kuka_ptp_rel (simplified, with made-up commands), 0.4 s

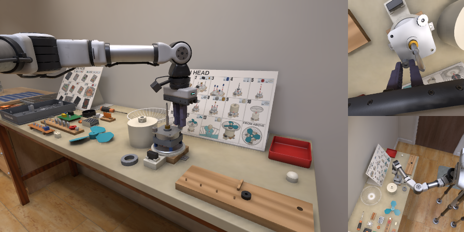R joints -41 91 91 83 89 88 151, 830 -8 915, 1 0 -100, 23 97 0, 16. Torso joints 659. Base. Camera 314 -320 1140, 79 52 -32, 54 -84 -3

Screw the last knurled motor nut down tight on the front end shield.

PTP_REL {A1 -0.06, A2 -0.09, A3 -0.05, A4 -0.24, A5 -0.25, A6 -0.03, A7 12.62}
GRIP(31.0)
